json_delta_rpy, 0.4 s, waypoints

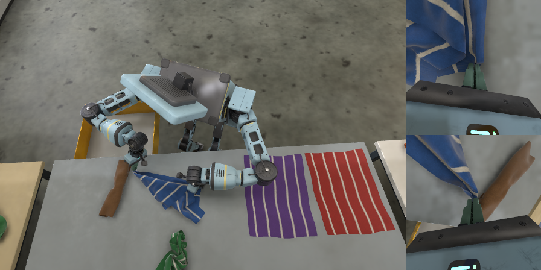R 494 -206 859, 44 -19 -88, 82 -31 48, 2. L 467 151 820, 0 1 -100, -99 16 0, 2. Base. Camera 707 327 2000, -41 -20 -89, -34 94 -5

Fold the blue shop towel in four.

{"right": {"position": {"x": -0.6, "y": 0.1, "z": 2.9}, "rotation": {"roll": 5.1, "pitch": -1.2, "yaw": -9.3}, "grip": 0.00}, "left": {"position": {"x": 0.2, "y": 0.5, "z": 4.6}, "rotation": {"roll": 0.3, "pitch": 0.0, "yaw": -12.4}, "grip": 0.00}}
